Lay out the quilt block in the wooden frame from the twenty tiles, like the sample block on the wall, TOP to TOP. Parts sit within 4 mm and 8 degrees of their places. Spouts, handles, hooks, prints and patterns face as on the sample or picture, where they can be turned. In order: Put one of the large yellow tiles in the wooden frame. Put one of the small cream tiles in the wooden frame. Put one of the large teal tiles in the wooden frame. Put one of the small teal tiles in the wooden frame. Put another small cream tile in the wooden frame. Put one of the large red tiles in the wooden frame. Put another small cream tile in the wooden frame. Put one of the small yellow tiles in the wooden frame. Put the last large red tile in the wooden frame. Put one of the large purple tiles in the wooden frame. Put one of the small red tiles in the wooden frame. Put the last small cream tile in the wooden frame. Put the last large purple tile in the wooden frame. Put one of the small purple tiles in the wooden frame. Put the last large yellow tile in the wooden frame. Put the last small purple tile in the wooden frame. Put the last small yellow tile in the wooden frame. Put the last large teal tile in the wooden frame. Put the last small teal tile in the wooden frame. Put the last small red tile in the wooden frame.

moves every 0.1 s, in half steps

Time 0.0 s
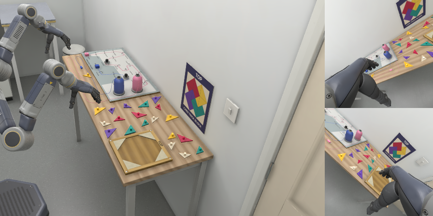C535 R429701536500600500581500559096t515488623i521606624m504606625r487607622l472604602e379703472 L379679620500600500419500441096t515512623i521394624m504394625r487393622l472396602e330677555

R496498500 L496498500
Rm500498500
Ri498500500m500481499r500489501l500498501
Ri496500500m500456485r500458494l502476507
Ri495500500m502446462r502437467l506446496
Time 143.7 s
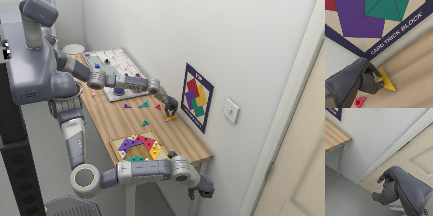C535 R554736443500600500590500545018t515524625i515570626m507543574r490540566l478539560e456690414 L534766610500600500410500456002t515466624i516442625m507456572r490460564l479461557e431708600

Li501505499m500500497r500500497l501500498
L498496500t500494499m500500497r500500497l500500498
L498480500m500500497
L496462498500502500500m500500497r500499498l500499498
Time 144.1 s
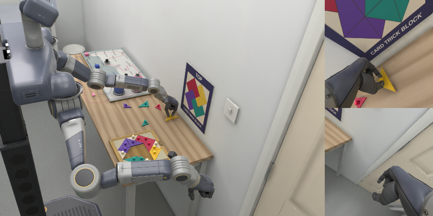C535 R554736443500600500590500545018t515524625i515570626m507543574r490540566l478539560e456690414 L534765610500600500410500456001t515465624i516442626m507456568r490460561l479461555e431708600

L491444485500510500500
L482438465500518500500
L470450436500524500500
L462468409500530500500e476522502
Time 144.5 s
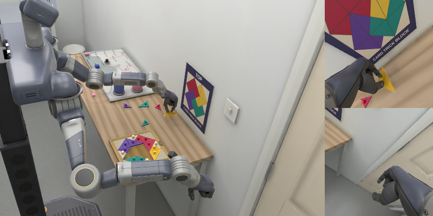C535 R554736443500600500590500545018t515524625i515570626m507543574r490540566l478539560e456690414 L531753602500600500406500466001t515465624i516442626m507456567r490459559l479460554e427711602

L459484399498532500500
L457494397498532500500
L457498397500532502500
L457498397500532502500
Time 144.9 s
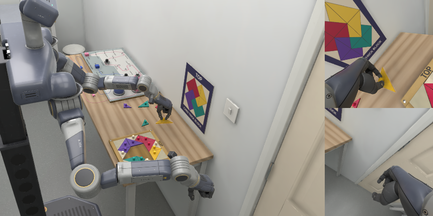C535 R554736443500600500590500545018t515524625i515570626m507543574r490540566l478539560e456690414 L522751579500600500401500490001t515465624i516442626m507456567r490459559l479460554e422716600

L457500395498530500500
L457500395500530500500
L457498397500532500500e499508488
L457500397500532500500e503504488
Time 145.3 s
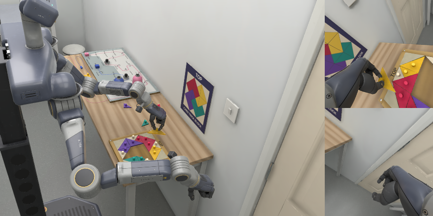C535 R554736443500600500590500545018t515524625i515570626m507543574r490540566l478539560e456690414 L513751556500600500401500514001t515465624i516442626m507456567r490459559l479460554e420720596

L457504399498530500500
L457506399498530502500
L462510411500528500500
L469516428500524500500
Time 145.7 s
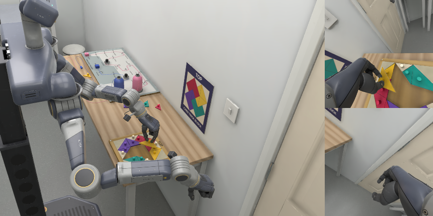C535 R554736443500600500590500545018t515524625i515570626m507543574r490540566l478539560e456690414 L504753535500600500406500535001t515465624i516442626m507456567r490459559l479460554e421721592

L477522450498518500500t502495499i501506498r500499499
L486524471498512500500
L493516487500506500500
hold
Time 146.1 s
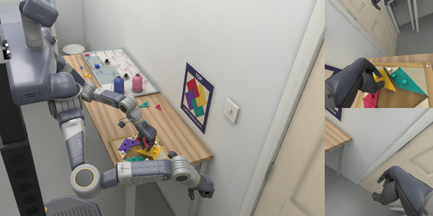C535 R554736443500600500590500545018t515524625i515570626m507543574r490540566l478539560e456690414 L501757527500600500410500544001t516466624i517443625m507456567r490458559l479460553e421722590

hold
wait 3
L498496502
hold
hold
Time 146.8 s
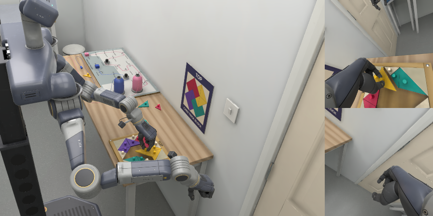C535 R554736443500600500590500545018t515524625i515570626m507543574r490540566l478539560e456690414 L502757527500600500410500544001t516466625i517443625m507456567r490458559l479460553e421722590

hold
L498514502498500500500
L500528502496500500500
L500530502
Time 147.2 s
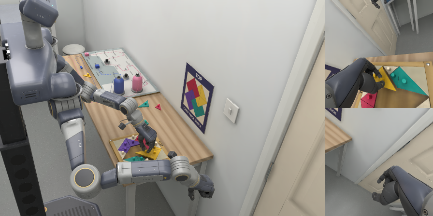C535 R554736443500600500590500545018t515524625i515570626m507543574r490540566l478539560e456690414 L502761527500600499410500544001t516466625i517443625m507456567r490458559l479460553e420723590

L498524500
L502516494
L509506491
L507498492
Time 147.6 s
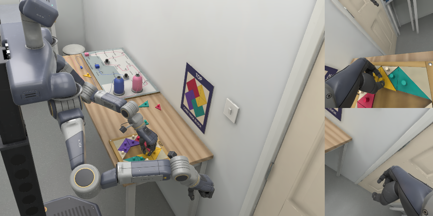C535 R554736443500600500590500545018t515524625i515570626m507543574r490540566l478539560e456690414 L503764526500600499410500544001t516466625i517443625m507456567r490458559l479460553e420723588

hold
L498500500
hold
Lt500496499i500504499
L498500502t500498500i500501500
L498502502t500501500i500499500
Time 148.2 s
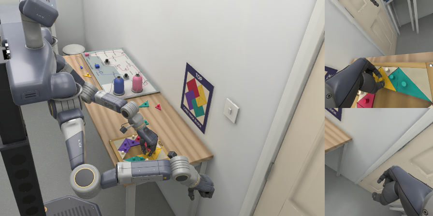C535 R554736443500600500590500545018t515524625i515570626m507543574r490540566l478539560e456690414 L504764525500600498410501544002t516466625i516442626m507456567r490458559l479460553e420723588

Lt500502500i500498500
Lt500503500i500497500
Lt500504500i499496500
L498496502t500508500i499490500m500500502r500501503l500500502
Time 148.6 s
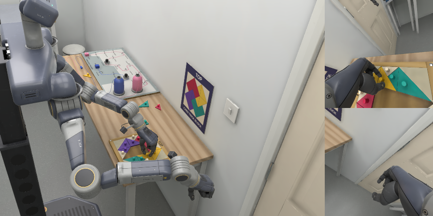C535 R554736443500600500590500545018t515524625i515570626m507543574r490540566l478539560e456690414 L504764526500600499410500544008t516470625i516438626m507456567r490458559l479460554e420723588

L498482500m500499504r500501505
L498464504
L495450518500498500500t499502500m500499503r500500504l500500502e507490516
L491444540500494500500e500492524
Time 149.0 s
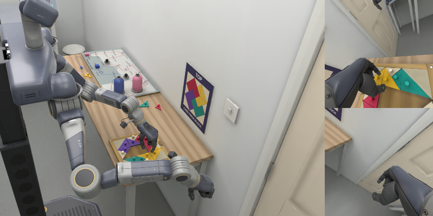C535 R554736443500600500590500545018t515524625i515570626m507543574r490540566l478539560e456690414 L503756528500600498410501543018t515476625i516431626m507455571r490459565l478460556e421722590

L488454565500492500500m499500502l500500502e484500531
L486468587500492500500l500500502
L483484599500494500500
L481492601500494500500m500501501
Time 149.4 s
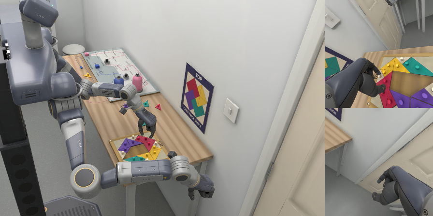C535 R554736443500600500590500545018t515524625i515570626m507543574r490540566l478539560e456690414 L500750547500600498408501538018t515476625i516430626m506455572r490459566l478460558e414723597

L479498601502492500500l501501501
L479498601502492500500m500501501
L477498601502494500500m500500501
L473500598500494500500e459506519
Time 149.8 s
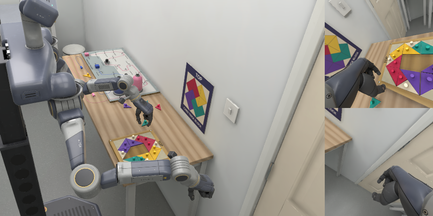C535 R554736443500600500590500545018t515524625i515570626m507543574r490540566l478539560e456690414 L496750569501600499406501533018t515476625i516430626m506456574r490459566l479461559e404727601

L469500598500492500500
L467500598500492502500
L466498596500492502500
L462500596502492500500
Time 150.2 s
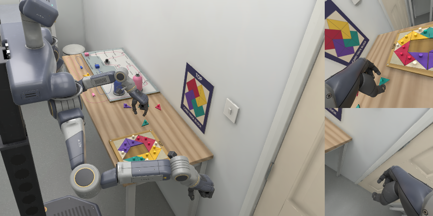C535 R554736443500600500590500545018t515524625i515570626m507543574r490540566l478539560e456690414 L489750590500600499404501527018t515476625i516430626m506456574r490459566l479461559e394728603

L458500593502492500500
L454500593500492500500
L452500591500492500500
L450502591500492500500e469500508
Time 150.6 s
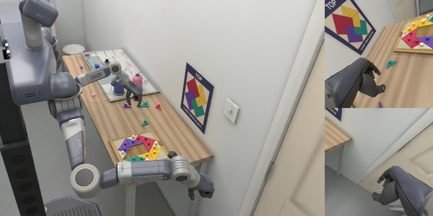C535 R554736443500600500590500545018t515524625i515570626m507543574r490540566l478539560e456690414 L479751610501600499402501521018t515476625i516430626m506456574r490459566l479461559e386730602

L448508589502492502500
L448514585502492502500
L453522571500494500500
L462530558500494500500
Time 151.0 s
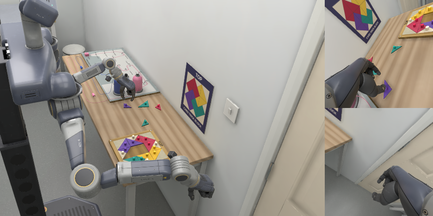C535 R554736443500600500590500545018t515524625i515570626m507543574r490540566l478539560e456690414 L469754627501600500401501516018t515476625i516430626m506456574r490459566l479461559e380731602

L476534536
L487530519502496500500
L493518508
hold
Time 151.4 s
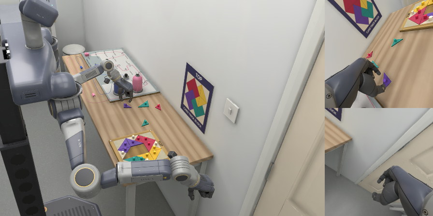C535 R554736443500600500590500545018t515524625i515570626m507543574r490540566l478539560e456690414 L467760631501600500401500514018t515476625i516430626m506456574r490459566l479461559e379732599

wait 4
L498500500
hold
L498500500
hold
hold
L498512500498500500500t500490500i500509500
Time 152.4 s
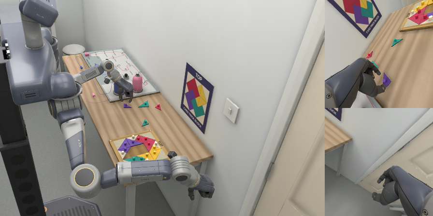C535 R554736443500600500590500545018t515524625i515570626m507543574r490540566l478539560e456690414 L467760631500600500401500514018t515476625i516431626m506456574r490459566l479461559e379732599

L498526500t500495499i500505499
L498528500t500492498i500507498m500500498r500500499l500500499
L498524500t500495500i500505500m500500501r500500501l500500501
L498516500t500498501i500502501m500500501l500500501
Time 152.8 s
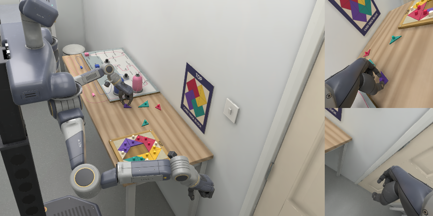C535 R554736443500600500590500545018t515524625i515570626m507543574r490540566l478539560e456690414 L467766631500600499401500514004t515467624i516439625m506456574r490459566l479461560e379732598

Lt500498501i500503501
Lt500499499i500502499
Lt501493498i501507498m500500498r500500498l500500498
Lt500497499i500503499m500501500r500500499l500500499
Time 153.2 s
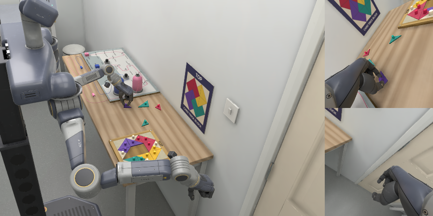C535 R554736443500600500590500545018t515524625i515570626m507543574r490540566l478539560e456690414 L467766631500600500401500514001t515465624i516442625m506456573r490459565l479461559e379732597

Lt501494499i501506499m500500498r500500498l500500498
L498496502m500500497r500500497l500500497
L498482502m500500497
L500464500t500494498m500500497r500500497l501499498
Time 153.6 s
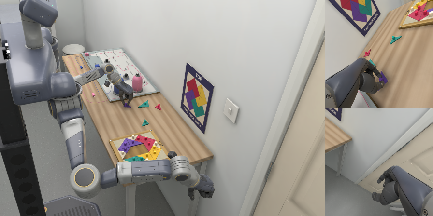C535 R554736443500600500590500545018t515524625i515570626m507543574r490540566l478539560e456690414 L467764631500600500401500514001t515465624i516442626m506456571r490459562l479461556e379732598

L509448493500492500500m500500497r500500497l501499498
L519440481500482500500
L543448463500474500500m500500497r499499498l500500498e519492515
L562464446500468500500
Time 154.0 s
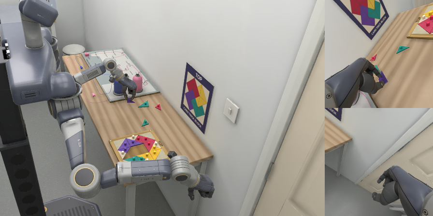C535 R554736443500600500590500545018t515524625i515570626m507543574r490540566l478539560e456690414 L474753625500600500400500499001t514465624i516442626m506456567r490459560l479460554e381731601

L570480435500466500500
L569490428500466500500
L563496422500466500500
L554498415500464498500
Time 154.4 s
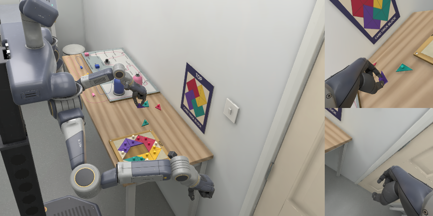C535 R554736443500600500590500545018t515524625i515570626m507543574r490540566l478539560e456690414 L489751609499600500404499474001t514465624i516442626m506456566r490459559l479460553e391730601

L542500409500464498500
L532500406500466500500
L522498403500466500500t502495499e553490487
L513498401500468498500e553488483
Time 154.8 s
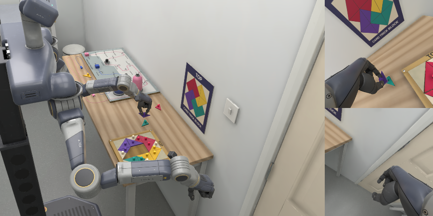C535 R554736443500600500590500545018t515524625i515570626m507543574r490540566l478539560e456690414 L496751588500600500413500450001t515465624i516442626m506456566r490459559l479460553e402729597

L505500400500470498500
L497500400498470500500
L491500399498472500500
L487502399500474500500
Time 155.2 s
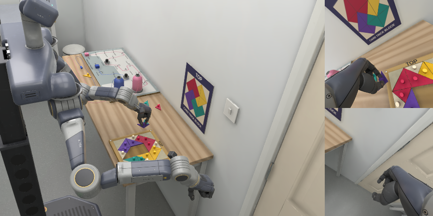C535 R554736443500600500590500545018t515524625i515570626m507543574r490540566l478539560e456690414 L496751565500600500426500433001t515465624i516442626m506456566r490459559l479460553e413726590

L483506401500474500500
L480508402498474500500
L482514415498478500500
L483518429500482500500
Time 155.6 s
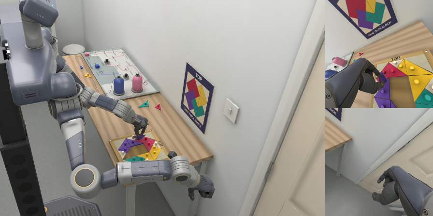C535 R554736443500600500590500545018t515524625i515570626m507543574r490540566l478539560e456690414 L493754545500600500439500421001t515465624i516442626m506456566r490459559l479460553e422724579

L487520451500484500500
L490522471498488500500
L495514488498494500500
hold
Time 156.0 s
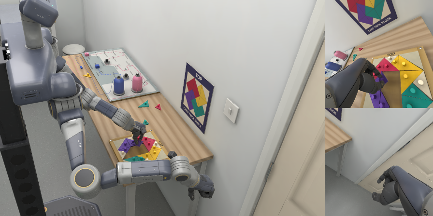C535 R554736443500600500590500545018t515524625i515570626m507543574r490540566l478539560e456690414 L491757539500600500445500416001t515465624i516442626m506456566r490459559l479460553e424723573

hold
hold
L496512504500494500500
L496526504500490502500e504498498
L496530502
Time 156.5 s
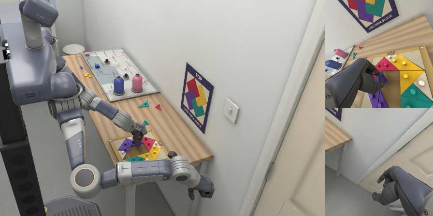C535 R554736443500600500590500545018t515524625i515570626m507543574r490540566l478539560e456690414 L491760540499600500449500414001t515465624i516442626m506456566r490459559l479460553e424723573

L498524504500498500500
L495516508
L495506512
L495500510
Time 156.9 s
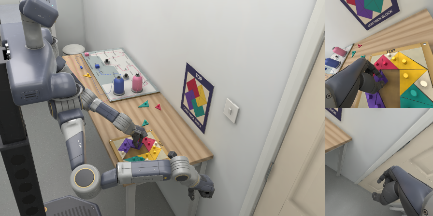C535 R554736443500600500590500545018t515524625i515570626m507543574r490540566l478539560e456690414 L491764541499600500449500414001t515465624i516442626m506456566r490459559l479460553e423724573

hold
hold
hold
Lt500497499i500502499
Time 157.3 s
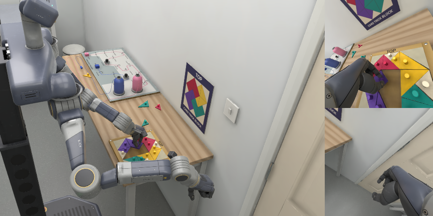C535 R554736443500600500590500545018t515524625i515570626m507543574r490540566l478539560e456690414 L491764541499600500449500414001t515465624i516442626m506456566r490459559l479460553e422724574

L498500502t500499500i500501500
Lt500502500i500499500
Lt500503500i500497500
Lt500504500i499496500
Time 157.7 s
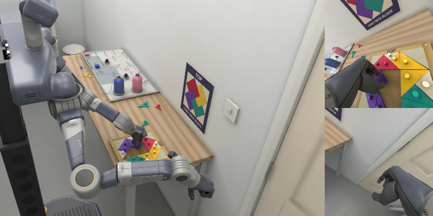C535 R554736443500600500590500545018t515524625i515570626m507543574r490540566l478539560e456690414 L491764542499600500449500414004t515468624i516441626m506456566r490459559l479460553e422724574

L498496500t500507500i499491500m500500502r500500502l500500502
L498482500t500507500i499491500m500500505r500500503l500501502
L498462500m500500505r500500503l501502503
L498440502500504500500m500501504l501501503
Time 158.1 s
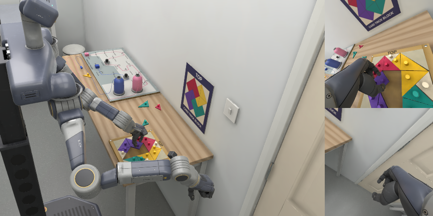C535 R554736443500600500590500545018t515524625i515570626m507543574r490540566l478539560e456690414 L491760541499600500449500414016t515475624i515431626m506456571r490459562l478461556e423723574

L498422506500508500500m500500502r500500502l501501502
L497404512500512500500t500501500m500500502r500500502l500500502
L497398514500514500500r500500502e516486497
L499414518500512498500e491506461
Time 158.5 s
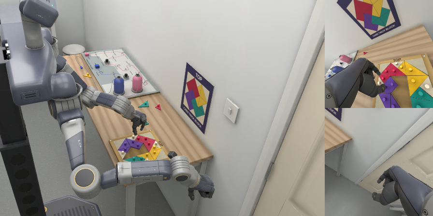C535 R554736443500600500590500545018t515524625i515570626m507543574r490540566l478539560e456690414 L491741543500600500442499418017t515476624i515430626m506457573r490459564l479462558e427720575

L499436522500508500500m500500501r500501501l500499501e476518440
L496450524502506500500r500501501e480514443
L496450532502506500500e489506457
L498444556500508500500e497500482
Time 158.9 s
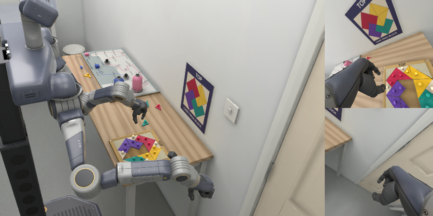C535 R554736443500600500590500545018t515524625i515570626m507543574r490540566l478539560e456690414 L491728549499600500438500422018t515476624i515430626m506457574r490460566l478461559e423723564

L501444582500510500500e502498502
L499464600502512500500e497504520
L497484608502512498500e488510533
L495496612500510498500
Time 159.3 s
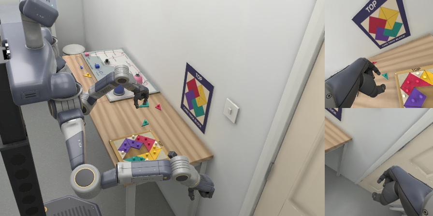C535 R554736443500600500590500545018t515524625i515570626m507543574r490540566l478539560e456690414 L491720569500600500432500427018t515476624i515430626m506457574r490460566l478461559e421724567

L493498610500510500500
L491500610500510500500
L487500609500510500500
L481500611502510500500
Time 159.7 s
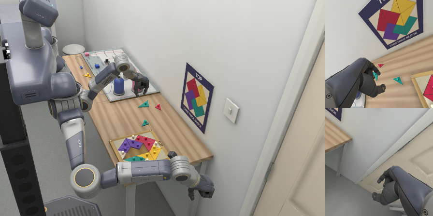C535 R554736443500600500590500545018t515524625i515570626m507543574r490540566l478539560e456690414 L490720593499600500426499432018t515476624i515430626m506457574r490460566l478461559e418726576

L477498609502510498500
L471498608500510498500
L467498606500508500500
L461500606500508500500
